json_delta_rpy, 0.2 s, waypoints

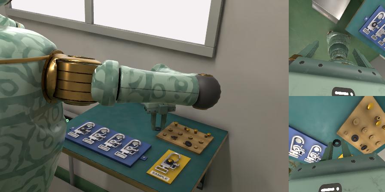R 457 -384 63, 0 0 -100, 47 -88 1, 27. L 318 99 199, 0 0 -100, 1 -100 0, 110. Camera -477 -493 629, 89 16 -42, 21 -98 6

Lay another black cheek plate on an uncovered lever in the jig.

{"right": {"position": {"x": -15.3, "y": 57.2, "z": -0.4}, "rotation": {"roll": 0.2, "pitch": 0.3, "yaw": 0.0}, "grip": 0.20}, "left": {"position": {"x": 0.1, "y": 0.3, "z": 0.0}}}
